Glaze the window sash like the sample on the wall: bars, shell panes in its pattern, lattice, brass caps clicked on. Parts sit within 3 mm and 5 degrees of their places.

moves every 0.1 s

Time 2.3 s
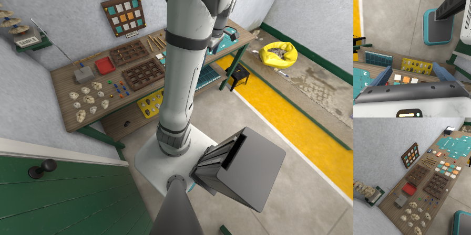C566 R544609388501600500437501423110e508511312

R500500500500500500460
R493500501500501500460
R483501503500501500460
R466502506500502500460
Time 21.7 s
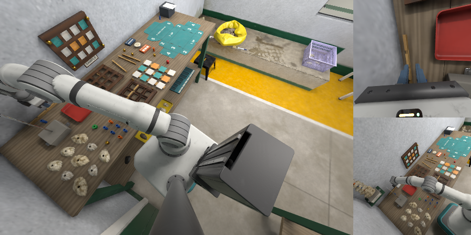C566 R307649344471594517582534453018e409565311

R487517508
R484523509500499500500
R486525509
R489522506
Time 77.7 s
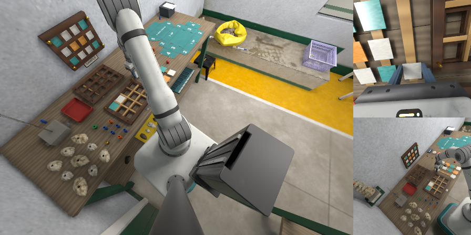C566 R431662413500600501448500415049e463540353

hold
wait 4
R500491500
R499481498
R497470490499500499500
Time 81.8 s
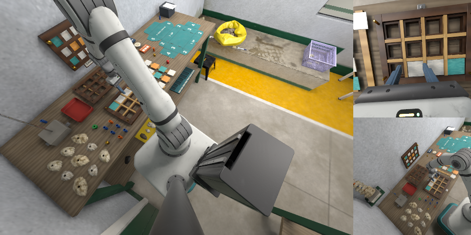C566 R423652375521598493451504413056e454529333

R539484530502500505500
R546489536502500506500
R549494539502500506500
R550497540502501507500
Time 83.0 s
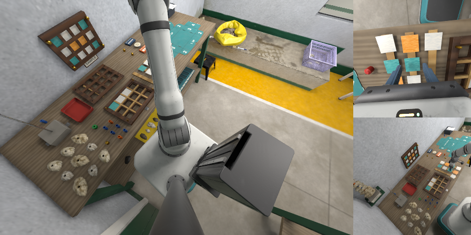C566 R469652411499600500450499413056e484528347

R501499500
hold
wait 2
R499500500
hold
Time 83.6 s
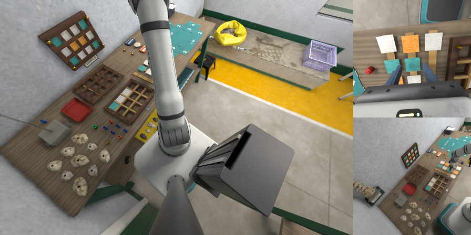C566 R469652411500600500450500413056e484528347

hold
hold
R500506499
R500513499
R500520499
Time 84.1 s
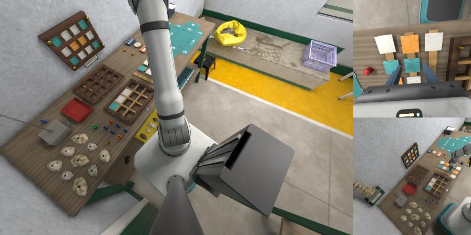C566 R469654411500600500450500413056e484529349

R500522500501499500500
R500519499
R500512500
hold
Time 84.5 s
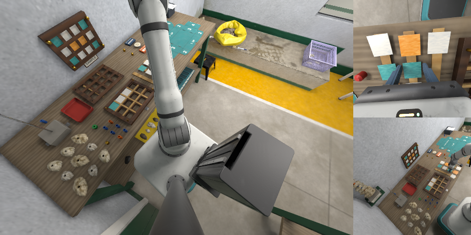C566 R469662411500600501451500413056e483532352

R500501500
hold
R500499499500500500488
hold
R500500500
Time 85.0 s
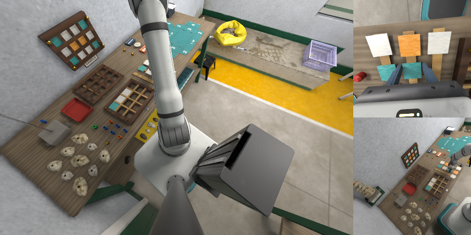C566 R469662411500600501451500413051e483532352

hold
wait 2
R500500500500500500493
R500500500500501500504
hold
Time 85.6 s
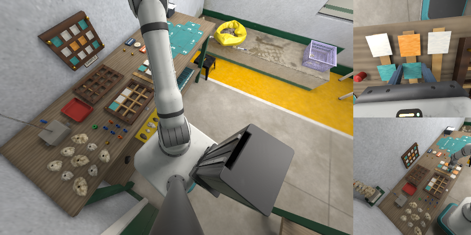C566 R469662411500600501450500413049e483532352

R500500500500500500500
hold
hold
hold
R500492500
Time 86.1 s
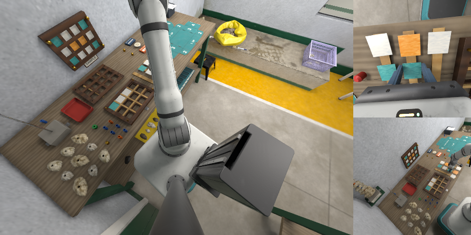C566 R469662411500600501451500413049e483532352

R499483499
R494472496500500499500
R486468491499500498500
R471473482498500495500
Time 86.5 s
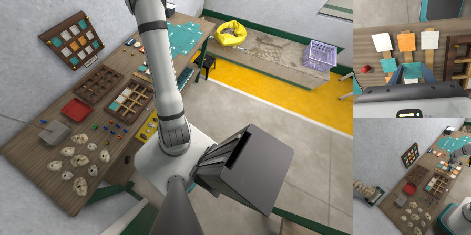C566 R465651409502600500451501413049e482527346

R458483474497500493500
R448492469497500492500
R446496467497500492500
R446501466497500492500
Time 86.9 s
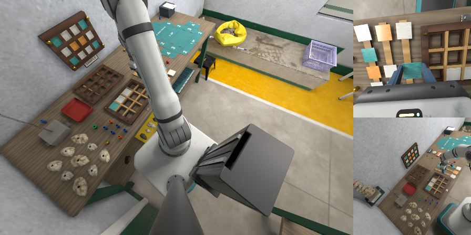C566 R445648396513599496451503413049e471526340

R447506468497499492500
R455511473497499494500
R467515479498500496500
R482515488499500498500
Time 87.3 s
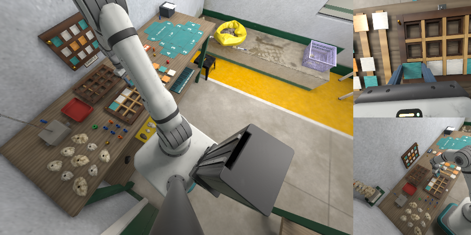C566 R429652386521597493452505413049e459530338

R493513496
R499507500
hold
hold
hold
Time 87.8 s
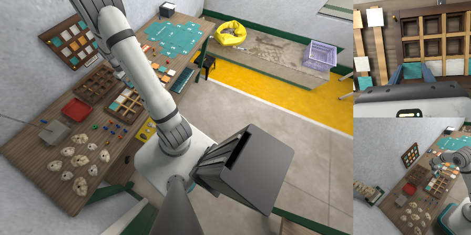C566 R428655386521597493452505412049e456532339

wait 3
R500501500
R500503500
R499505500
R499506500500500499500
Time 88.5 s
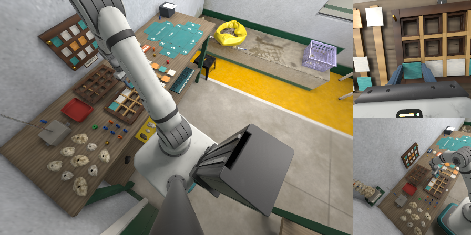C566 R428656386521597493452505412049e456532339

R498505500
R497504500
R498503500
R499502499500500500510
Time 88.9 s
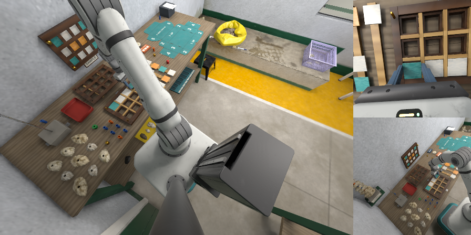C566 R427658386522597493452505412049e454534340

R499500499500500500507
hold
R500500500
hold
hold
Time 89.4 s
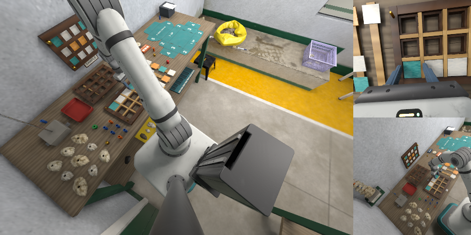C566 R427658386522597493452505412056e454534340

R501493500
R505485501500500501500
R518480501501500503500
R533480501501500505500
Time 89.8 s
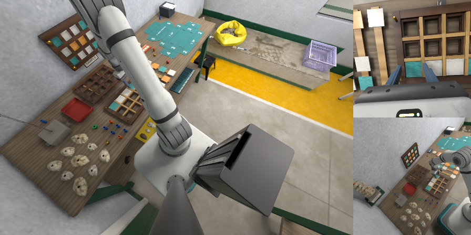C566 R428655386522597493452505412056e458531338

R548484502502501506500
R556490503502501507500
R561496503503501508500
R562500502503501508500
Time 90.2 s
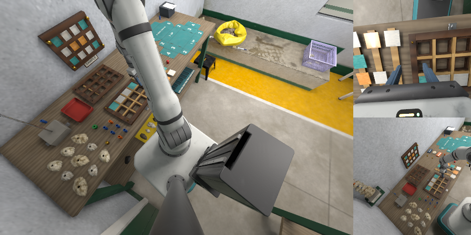C566 R450649387511599496451502413056e473522334

R561504502503501507500
R556506503502500507500
R543506502502500505500
R529505501502500503500
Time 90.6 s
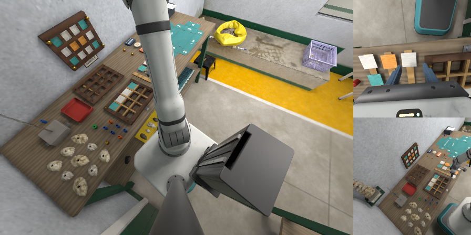C566 R472651388501600500450500413056e486519333

R514503500501500501500
hold
hold
hold
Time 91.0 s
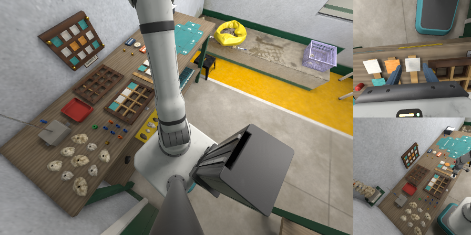C566 R476652388500600501450500413056e488519333

hold
hold
hold
R500506500500501500500
R500513500
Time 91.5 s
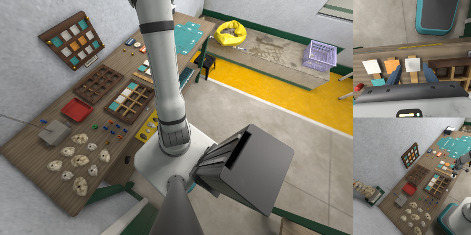C566 R476653388500600501449501414056e488519334

R500520499500502500500
R500522499500502500500
R500519499
R500512500
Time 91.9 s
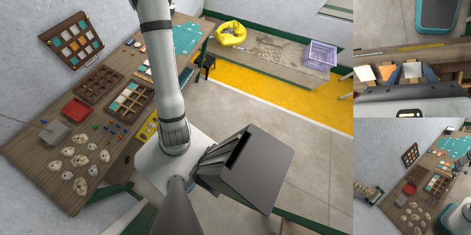C566 R476661387500600500448500415056e486523340

hold
R500501499
hold
R500500500500500500488
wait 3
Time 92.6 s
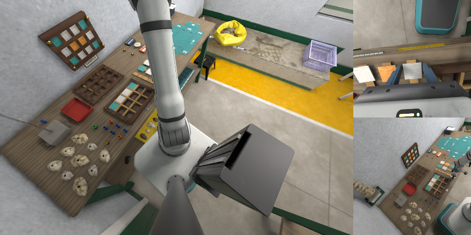C566 R476662388500600501448500415056e486523341

hold
hold
hold
hold
R500500500500500500493
R500500500500500500504
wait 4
R500491500
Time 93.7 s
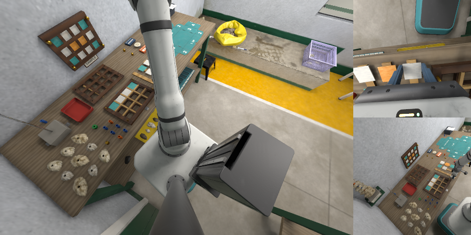C566 R476662388500600500448500415049e486523341

R499482499
R494472495500500499500
R486468488
R472473478499499497500
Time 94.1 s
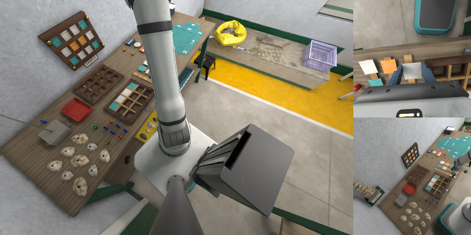C566 R472651385501600501448501415049e486518333

R460482467498499496500
R452490461497499495500
R450492459497499495500
R450495458498499495500
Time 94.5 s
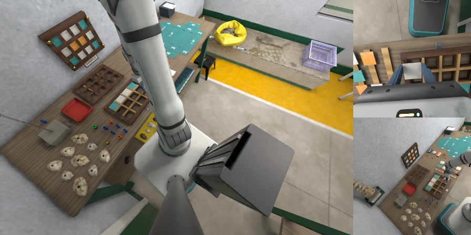C566 R453646369509600498449503414049e479515322

R450497457498499495500
R450501456498499495500
R451505455497499495500
R452508454497499495500
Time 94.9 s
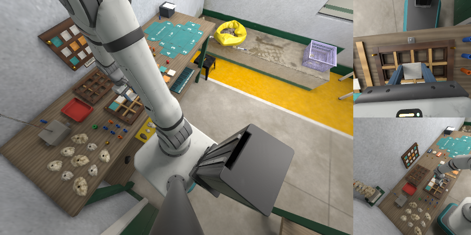C566 R434647352516599496451504413049e468516316

R454509456497499495500
R462513463498500496500
R471516472498500497500
R484517485
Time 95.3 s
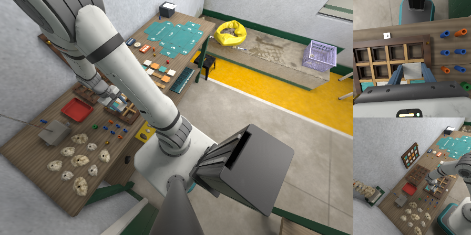C566 R420652338522597494452505413049e456520314

R493513494
R499508499
hold
hold
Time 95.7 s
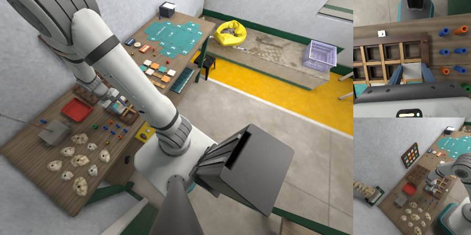C566 R419655338522597493452505413049e452522315

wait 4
R500501500
R499503500
R498505500
R497505500
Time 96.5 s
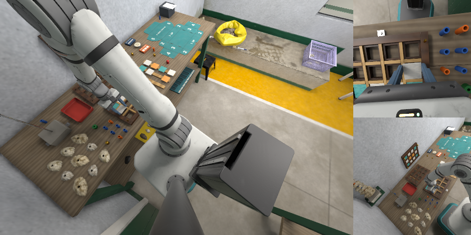C566 R418656338522597493452505413049e451523315

R497505500
R497504500
R498503500
R498501500499500500510
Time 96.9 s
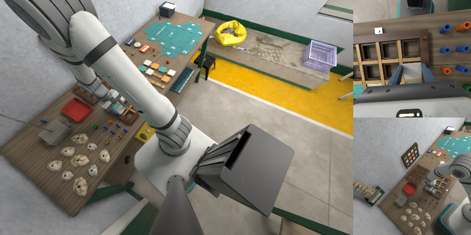C566 R417658338522597493452505413049e450524316

R499500500499500500507
hold
hold
hold
hold
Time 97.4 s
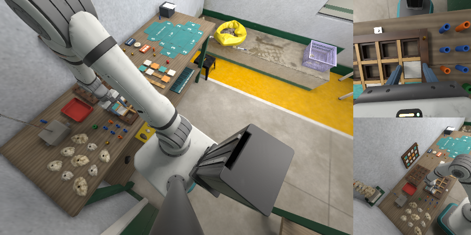C566 R417658338522597492452504413056e449524316

R501493501
R504485504
R513479515501500501500
R523479527501500502500
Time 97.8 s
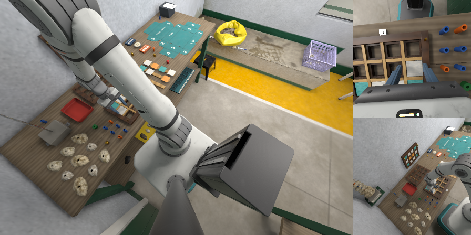C566 R419653340521597493452504413056e454522315

R532483540502501504500
R538488548502501505500
R542492552502500505500
R543493552502500504500
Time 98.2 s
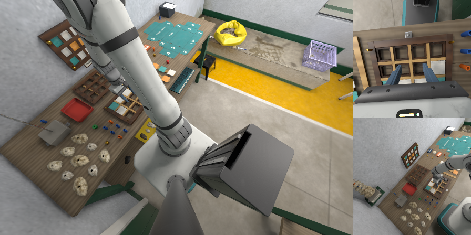C566 R433648358515599495451503413056e466518320

R544495550502500504500
R546497548502500504500
R549502546502500504500
R551506544502500504500
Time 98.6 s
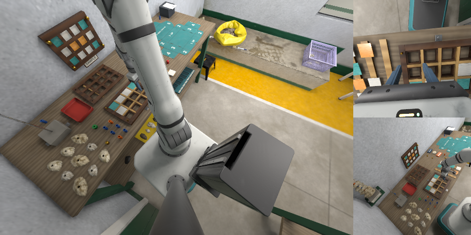C566 R452647377509600497450501413056e476517327

R552508542502500504500
R552508542502500504500
R552508542502500504500
R549508540502500504500
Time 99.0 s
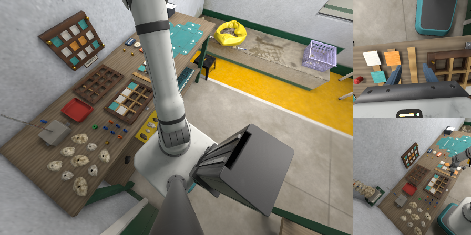C566 R473650393503600499450500413056e486520336

R538507531502500503500
R525505520
R511503509
R504501504
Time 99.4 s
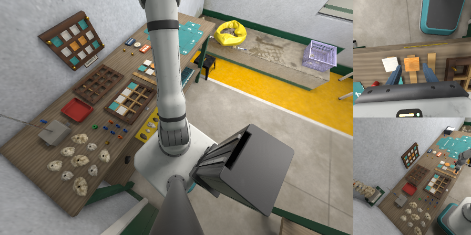C566 R484652402500600500450500413056e491523342

hold
hold
hold
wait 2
R500506499
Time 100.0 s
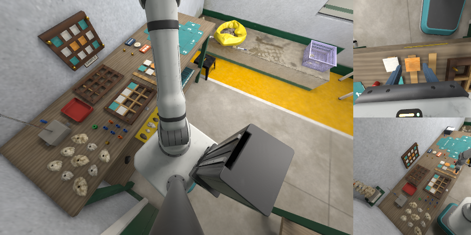C566 R484652403500600500450500413056e491523342

R500513499
R500521499
R500523500
R500518500
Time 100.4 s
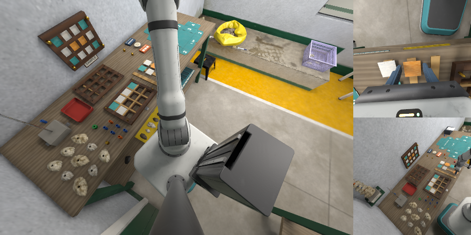C566 R484660402500600500450500413056e491526346

R500511500
R500505500
hold
hold
R500499500501500500488
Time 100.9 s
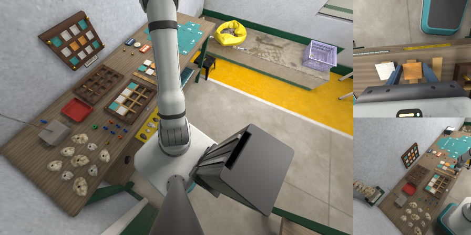C566 R484662402500600500450500413056e490528349

hold
hold
hold
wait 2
R500500500499500500493
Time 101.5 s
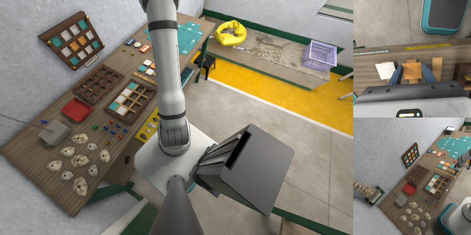C566 R484662402500600501450501413049e490528348

R500500500499500500504
hold
hold
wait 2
R500492500
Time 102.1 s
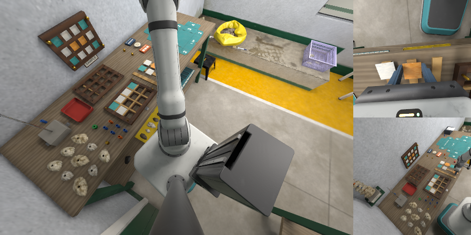C566 R484662402500600500450500413049e490528349

R499482499
R494471495
R486468488500500499500
R472474476499500497500
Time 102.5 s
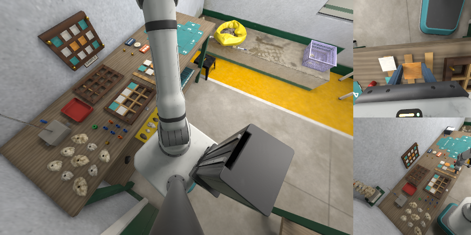C566 R481651399501600500450501413049e490523341

R459483466498500496500
R451489460498499495500
R449492458498499495500
R449494457498500496500
